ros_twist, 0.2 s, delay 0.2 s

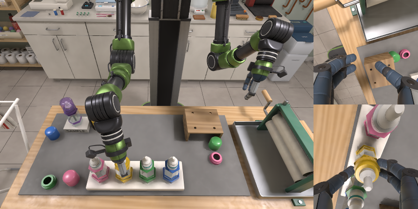R 739 -196 144, -1 0 -100, -92 -38 1, 42, tips 0 -29 144, 12 29 146, -12 31 146. L 473 298 234, 0 0 -100, 93 -36 0, 36, tips 0 27 145, 12 -27 147, -12 -26 147. Base. Camera 988 -83 734, -66 1 -75, 0 100 2

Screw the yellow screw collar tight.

right_twist: {linear: {x: 0.000, y: 0.000, z: 0.000}, angular: {x: 0.00, y: 0.00, z: 0.00}}
right_gripper: {position: 0.050}
right_thumb: {thumb_x: 0.000, thumb_y: -0.016, thumb_z: 0.001}
right_index: {index_x: 0.000, index_y: 0.019, index_z: 0.002}
right_middle: {middle_x: 0.000, middle_y: 0.018, middle_z: 0.001}
left_twist: {linear: {x: 0.000, y: 0.000, z: 0.000}, angular: {x: 0.00, y: 0.00, z: 0.00}}
left_gripper: {position: 0.036}
left_thumb: {thumb_x: 0.000, thumb_y: 0.000, thumb_z: 0.000}
left_index: {index_x: 0.000, index_y: 0.000, index_z: 0.000}
left_middle: {middle_x: 0.000, middle_y: 0.000, middle_z: 0.000}
cmd_vel: {linear: {x: 0.000, y: 0.000}, angular: {z: 0.00}}
